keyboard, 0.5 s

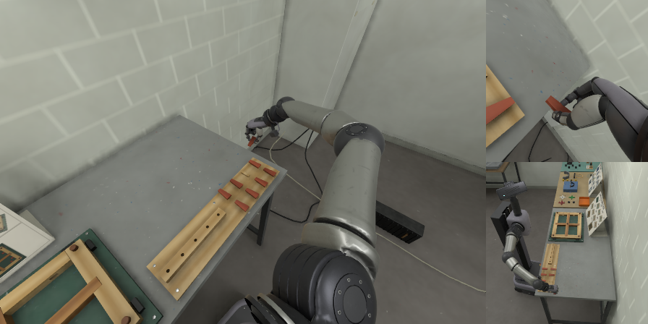R 38 520 587, -7 100 0, -90 -6 44, 6, tips 14 26 104, 13 53 106, 6 37 57, -8 35 51. Base. Head -43 48. Camera 588, 0 74 67, 100 0 0

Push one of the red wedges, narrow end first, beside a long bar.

> a16 s65 k5 q41 l2 x6 thumb -1 -1 0
